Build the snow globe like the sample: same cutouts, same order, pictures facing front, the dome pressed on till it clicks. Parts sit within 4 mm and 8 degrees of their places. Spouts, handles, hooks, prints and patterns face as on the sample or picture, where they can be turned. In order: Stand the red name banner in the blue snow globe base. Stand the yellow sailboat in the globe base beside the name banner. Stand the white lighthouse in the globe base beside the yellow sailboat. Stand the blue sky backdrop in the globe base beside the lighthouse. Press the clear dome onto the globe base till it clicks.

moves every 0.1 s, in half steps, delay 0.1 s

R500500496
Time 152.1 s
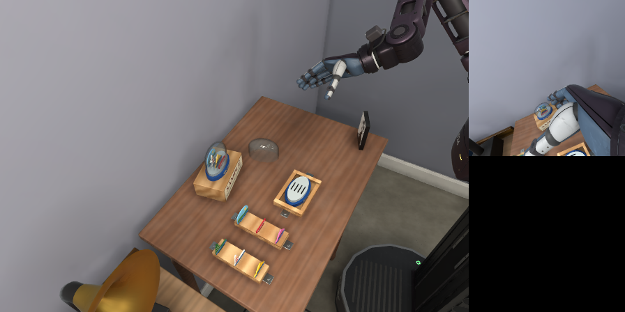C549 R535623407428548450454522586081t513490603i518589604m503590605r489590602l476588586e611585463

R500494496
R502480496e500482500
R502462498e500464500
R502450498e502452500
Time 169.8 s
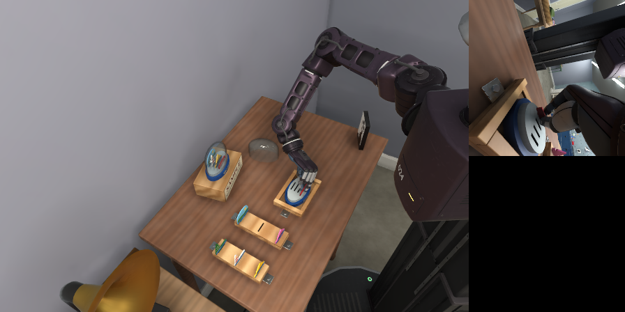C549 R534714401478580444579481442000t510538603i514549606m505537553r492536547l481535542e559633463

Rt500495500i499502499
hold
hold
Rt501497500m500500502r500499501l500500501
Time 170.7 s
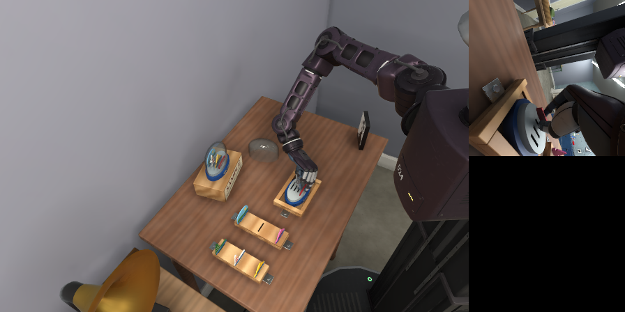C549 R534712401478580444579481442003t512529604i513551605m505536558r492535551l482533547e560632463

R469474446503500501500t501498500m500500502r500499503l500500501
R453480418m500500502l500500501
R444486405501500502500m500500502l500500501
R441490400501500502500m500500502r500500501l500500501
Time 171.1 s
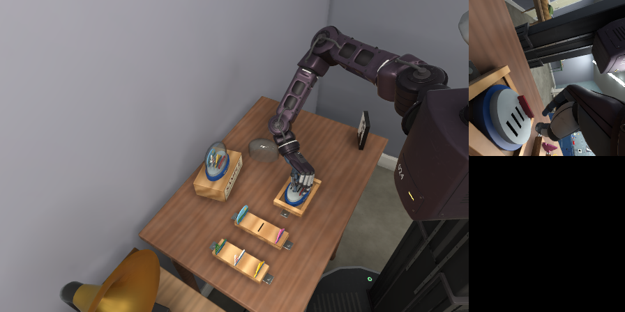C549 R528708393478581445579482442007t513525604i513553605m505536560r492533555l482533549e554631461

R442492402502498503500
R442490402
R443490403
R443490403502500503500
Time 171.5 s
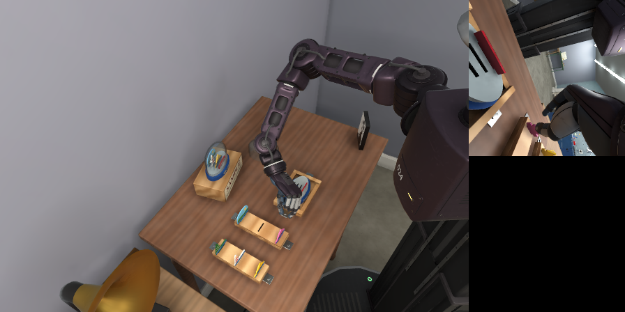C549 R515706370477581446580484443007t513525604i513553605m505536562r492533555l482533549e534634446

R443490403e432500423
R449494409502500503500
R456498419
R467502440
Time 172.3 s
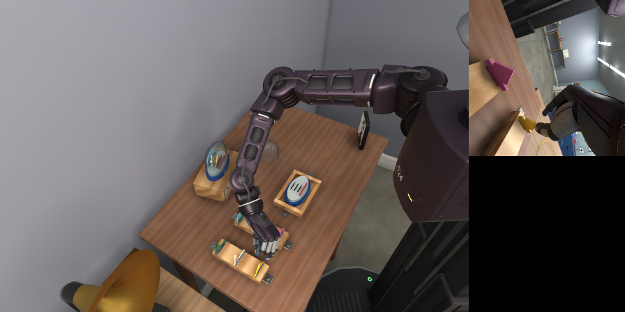C549 R499705344476581447581487443007t513525604i513553605m505536562r492533555l482533549e520637426

hold
hold
hold
R498506494
R495516489
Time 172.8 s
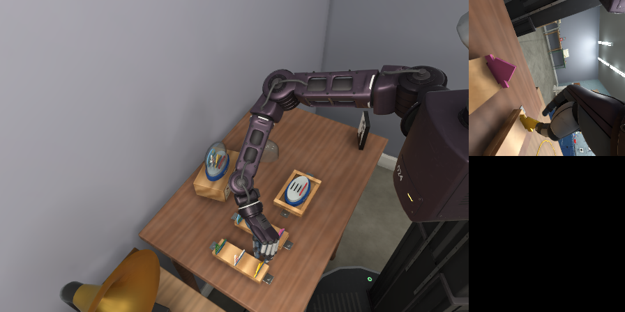C549 R499707344475581447581487443007t513525604i513553605m505536562r492533555l482533549e519638424

R493524483
R494524480
R494518484
R499512491
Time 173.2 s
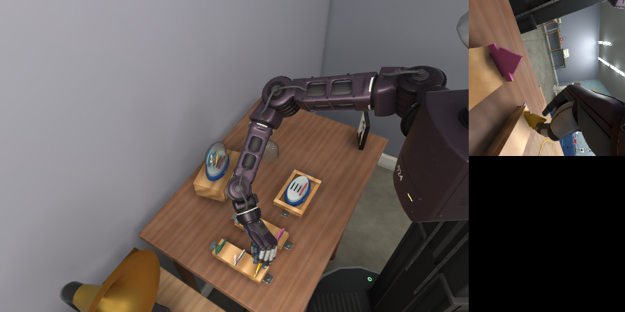C549 R497711341476581447581487443007t513525604i513553605m505536562r492533555l482533549e519641421

hold
hold
Rt499505500i500495500
R501500497
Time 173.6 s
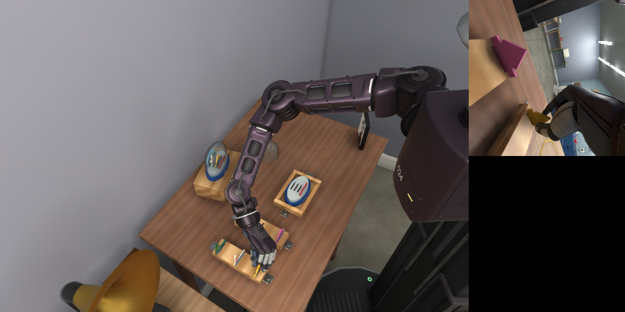C549 R497712340475581447581487443006t513526604i513553605m505536562r492533555l482533549e519642420

Rt500505500i501495500
Rt500505500i501495500
Rt500505500i500495500
Rt500505500i500495500
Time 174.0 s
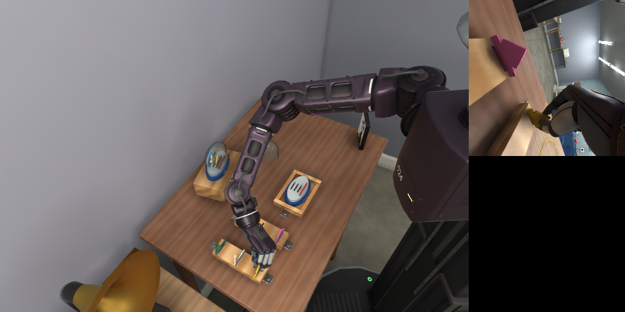C549 R496712340475581447581487443000t513531605i514547606m505536562r492533555l482533549e519642420

Rt500502499i500497499
Rt501505498i501493497m500500498r500501498l501500499
Rt501506497i501495498r500500498l501500498
R503496498i501497499m500500497r500500497
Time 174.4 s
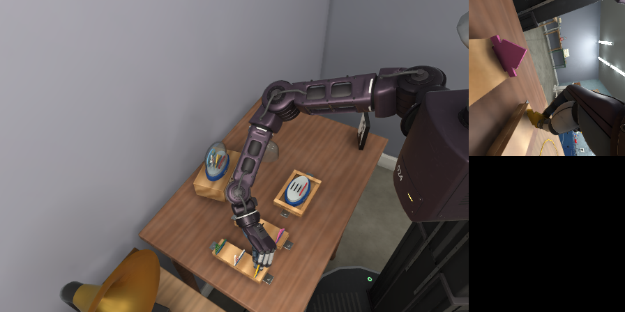C549 R497712340475581447581487443000t512531605i514543605m505536562r492534555l482533549e519642420

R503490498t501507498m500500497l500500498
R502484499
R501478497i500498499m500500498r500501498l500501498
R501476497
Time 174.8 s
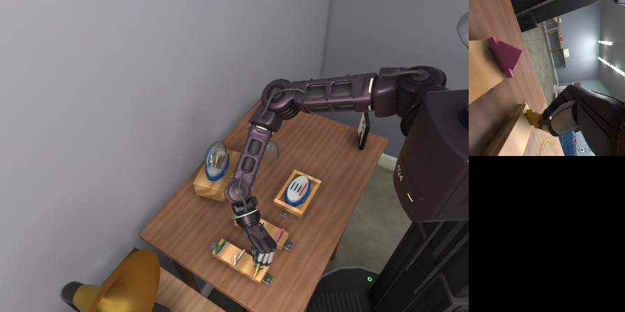C549 R497710340475581447581487443000t513531605i515543605m505536558r492534552l482533547e518640421

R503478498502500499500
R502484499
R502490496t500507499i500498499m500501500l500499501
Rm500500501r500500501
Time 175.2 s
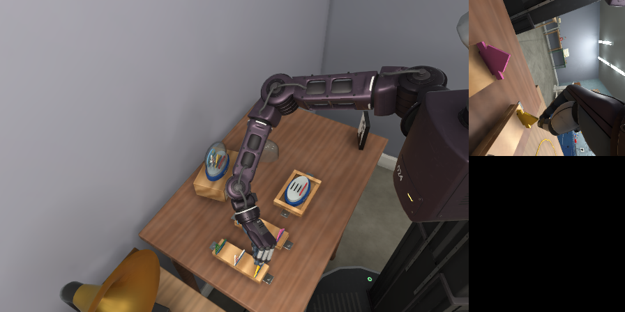C549 R497706340476582448581487443000t512533605i514541605m505536557r492534551l482534545e518638421

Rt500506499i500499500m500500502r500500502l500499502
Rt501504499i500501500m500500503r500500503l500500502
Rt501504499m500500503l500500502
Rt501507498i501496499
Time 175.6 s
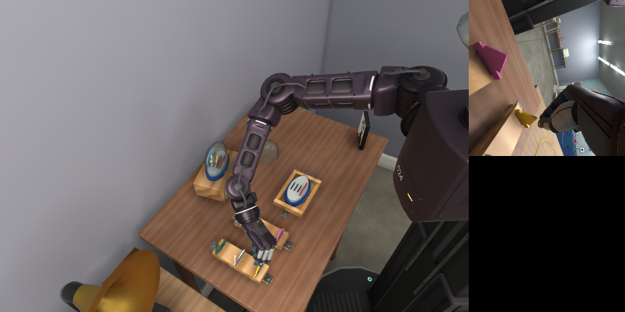C549 R497706340476582447581487443000t512533605i514542605m505536561r492534554l482533548e518638421

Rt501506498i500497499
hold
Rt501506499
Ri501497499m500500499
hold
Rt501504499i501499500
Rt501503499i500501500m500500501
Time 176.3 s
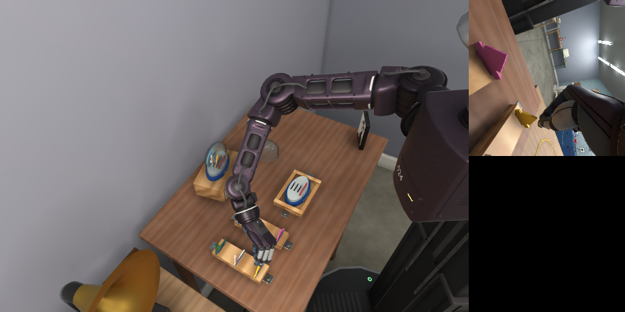C549 R497706340476582447581487443000t512534605i515543606m505536560r492534554l482533549e518638421

Rt501503498i500499499r500499501l500500501
Rt501504498i500497499
Ri500498499
hold
hold
Rt500504499i500501500
hold
hold
Rt501504499
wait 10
Rt500503499i500501500
Rt501499499i500505501m500500501
Rt501494499i499510501
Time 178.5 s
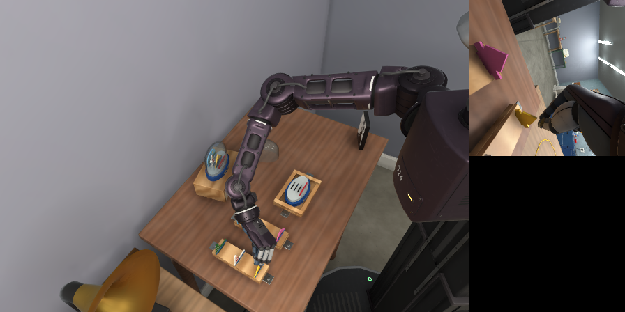C549 R497706340476582447581487443000t512533605i515542605m505536561r492533555l482533550e518638421

Rt500491499i498515501r500500501
Rt500493500i498511500
Ri499505498
Ri500501499
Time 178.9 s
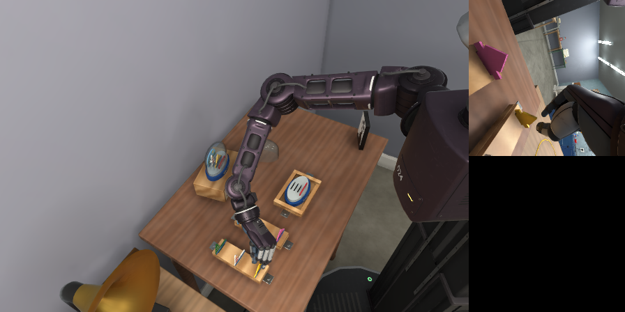C549 R497706340476582447581487443008t512525604i513554606m505536562r492533555l482533550e518638421

Rt501500500
R502502499t500501500
R502510499t500501500
R503516498498500501500
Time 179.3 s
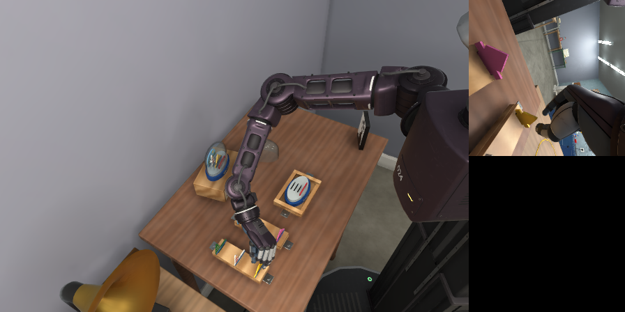C549 R497706340476582447581487443008t512525604i513554605m505536562r492533556l482533550e518638421

R503522498
R503524498
R502520499
R503514498
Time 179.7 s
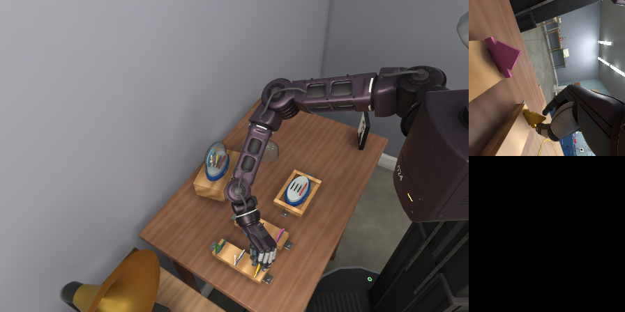C549 R497711340476581447581487443008t512525604i513554605m505536562r492533556l482533550e519642420

hold
hold
Rt500502500i499499500
Rt500504500i500497500
Rt500504500i500496500
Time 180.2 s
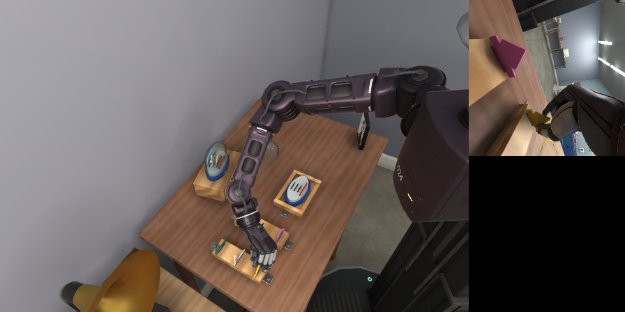C549 R497712340476581447581487443007t512526604i513554605m505536562r492533556l482533550e519642420

Rt500504500i500496500
Rt500504500i500496500
Rt500504500i501496500
Rt500504500i501495500
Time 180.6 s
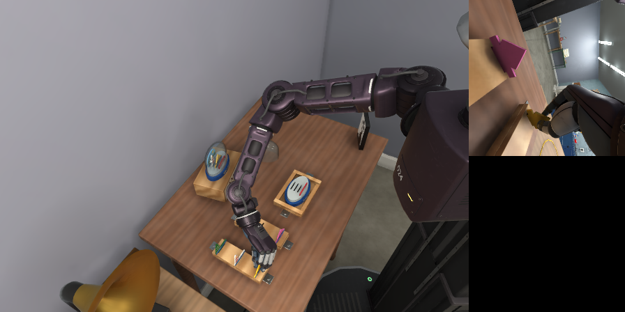C549 R497712340476581447581487443000t513530604i513549606m505536562r492533556l482533550e519642420

Rt500504500i501495500
hold
R501500497t501504499i501495498r500500499
Rt501505498i501494497m500500498r500500498l501500498
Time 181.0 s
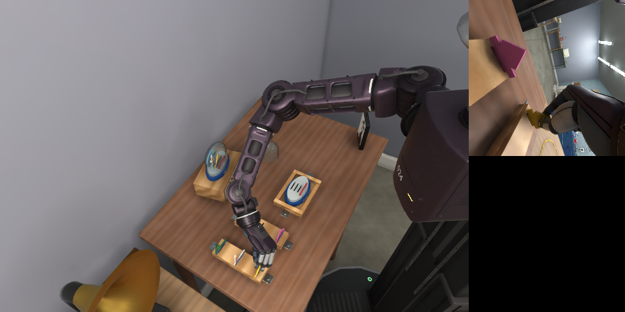C549 R497712340475581447581487443000t512533605i514546606m505536562r492533556l482533550e519642420

Rt501508497i501492497m500500497r500500497
hold
Rm500500497r500500498l500500498
hold
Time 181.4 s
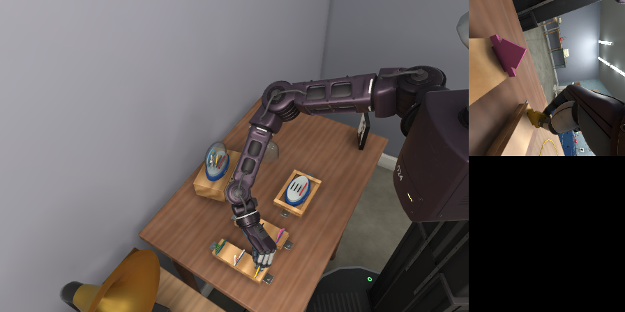C549 R497712340475581447581487443000t513534604i514545606m505536559r492533553l483533548e519642420

hold
R502496499m500500499r499501499l500501499
R500492500
R500486500
R502482499
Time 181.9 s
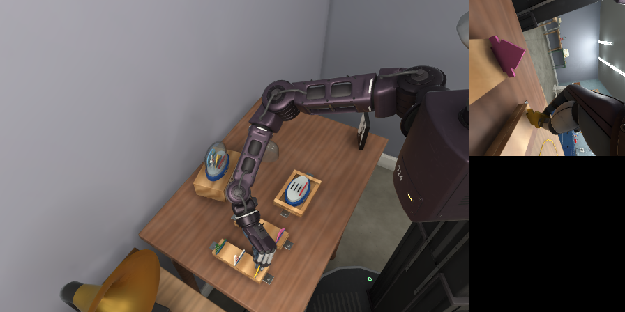C549 R496711340476581447581487443000t513534604i514545606m505537557r491534551l482534546e519642420

R502480496
R502480496
R502480496
R502484499
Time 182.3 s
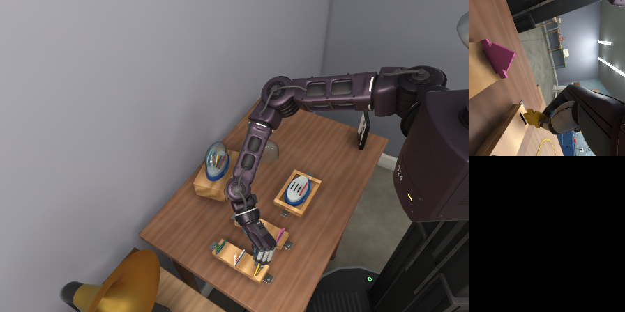C549 R497708340476581447581487443000t513534604i514545606m505537557r491534551l482534546e518639421

hold
hold
hold
R508490509
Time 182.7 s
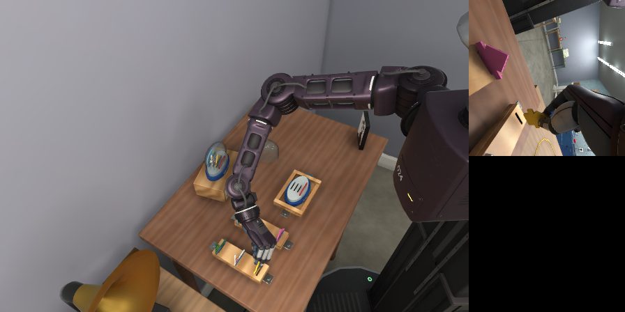C549 R497706340475581447581487443000t513534604i514545606m505537557r491534551l482534546e518638422

R518482524
R531484551
R544490577499500498500
R554494592
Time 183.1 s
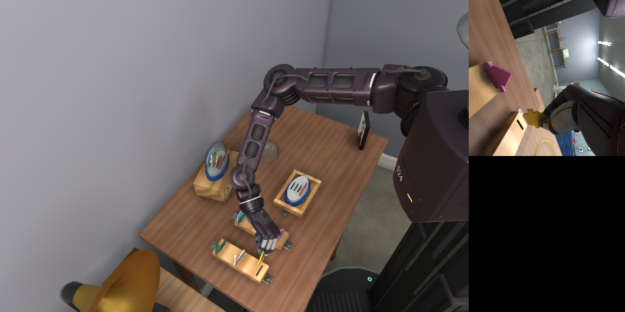C549 R501703347475581447581487442000t513534604i514545606m505537557r491534551l482534546e520635428

R558496598
R558496598499500498500
R557496597498500497500e570486573
R558498598e574482568
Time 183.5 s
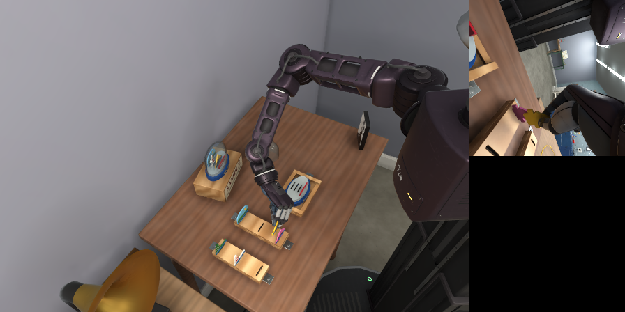C549 R512702368476581446580485442000t513534604i514545606m505537557r491534551l482534546e532633445

R556498599499498496500
R556498599
R554498596499500498500
R550502587499500498500
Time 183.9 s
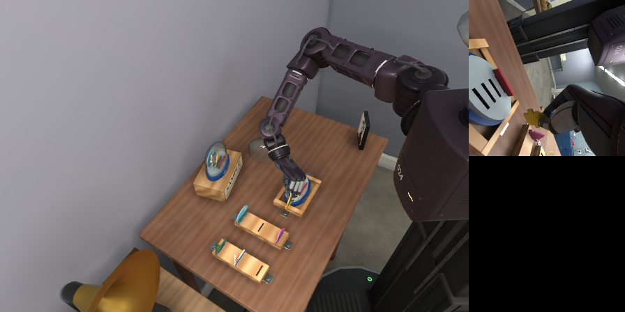C549 R524702391478580445580483443000t513534604i514545606m505537557r491534551l482534546e553629460

R543506572
R530512549
R519516526
R508516509
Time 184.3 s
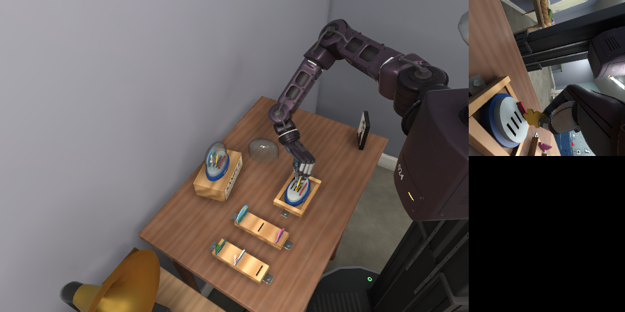C549 R531704402478580444580482443000t513534604i514545606m505537557r491534551l482534546e562628464

R503512501
R501506497
hold
R501500497
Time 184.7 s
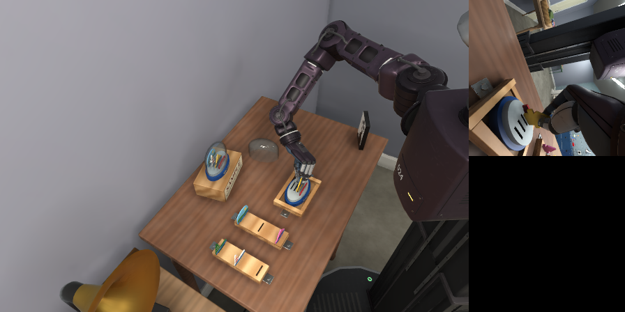C549 R532706403478580445580482443000t513534604i514545606m505537557r491534551l482534546e562629464

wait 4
R499500496
hold
hold
hold
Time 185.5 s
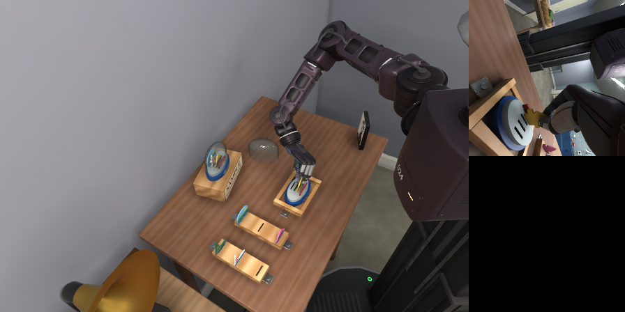C549 R532706402478580445580482443000t513534604i514545606m505537557r491534551l482534546e562629464

R499500498
R497502499
R499504498
R499504498
R502506499
R502506499
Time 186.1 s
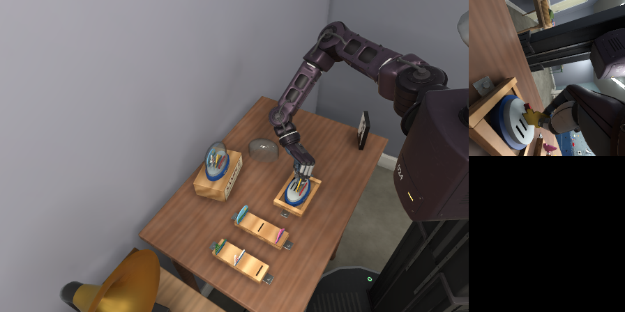C549 R531707402478580445580482443000t513534604i514545606m505537557r491534551l482534546e561630464

hold
hold
hold
Rt502511497i502488496r500501499
R500502500t503517493i503481492m500501499l500500499
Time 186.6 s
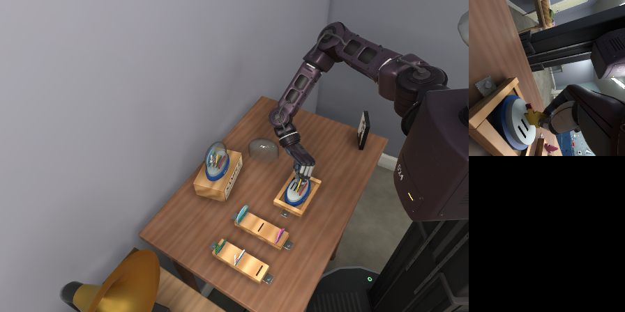C549 R531707402478580445580482443000t512534604i514545606m505537557r491534551l482534546e561630464

R500506500t504520491i504478490m500500498r500501498l500500498
R502508499m500500498
R501510497m500500498r500501498l500501498
R498512497m500501498r500501498
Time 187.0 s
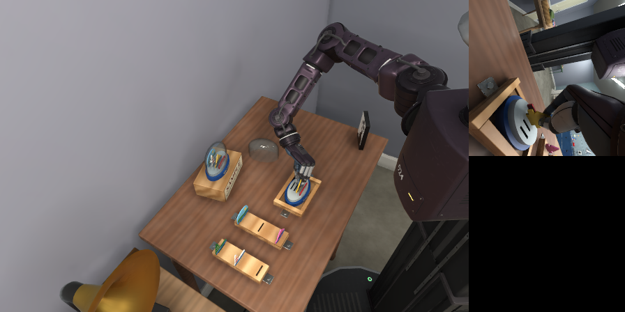C549 R532708403478580445580482443000t512535604i514545606m505537555r491535549l482535544e560630464

R498512497
R498512497
R499512498
R499512498
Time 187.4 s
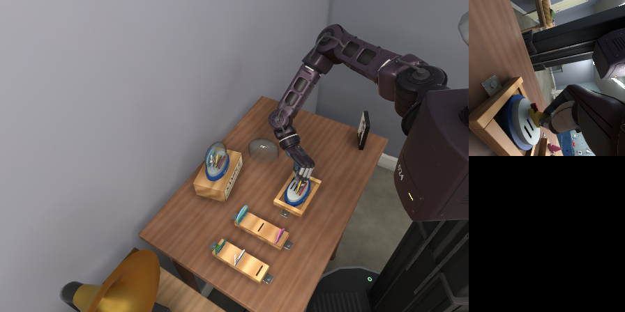C549 R531710403478580445580482443000t512536604i514545606m505538553r491536547l481535543e560631463

R499512498
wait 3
R498506497t507517493m500500499
R498504497t505513495i503483493
R498502497t502505498i501494498m500501500
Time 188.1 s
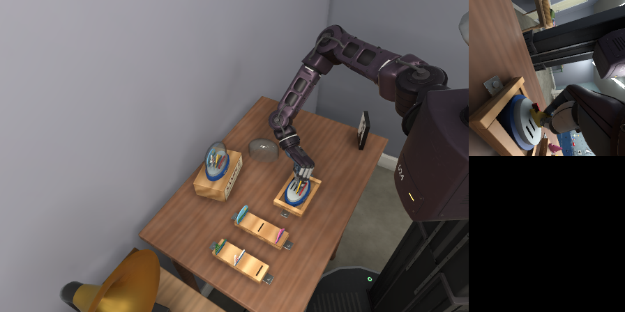C549 R531710403478580444580482443000t510536604i514546606m505538553r491536547l481535543e559631463

R499500498t500499500i500501500m500500501
Rt500497500i499503500
Rt500495500i499504500
R499500496
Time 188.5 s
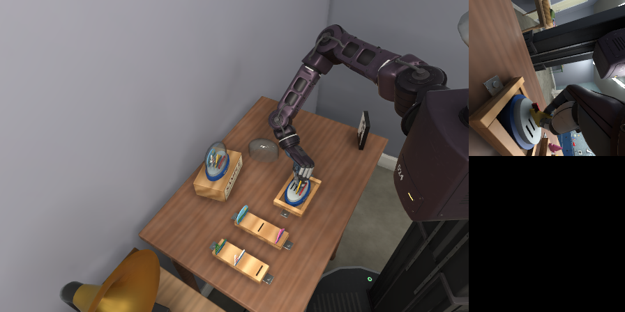C549 R531710403478580445580482443000t510535604i513548606m505538554r491536547l481535543e560631463

Rt500499500
Rt501499500i500501499m500500502r500500501l501498502
Rt502499501i500499499m500499506r500497503l500499502
Rt502498501m500500504r500498505l500498505
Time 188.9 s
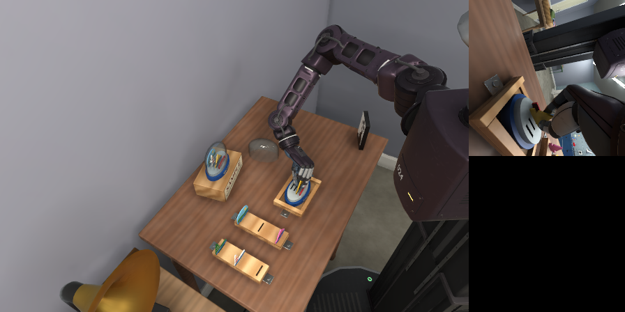C549 R531710403478580445580482443000t510532604i513551606m505538554r492536548l482535543e559631463

R501490497m500500502r500499503l500499503
R501476497m500500502r500500502
R492460488t501496500i500503500r500500502l501500501
R477452472
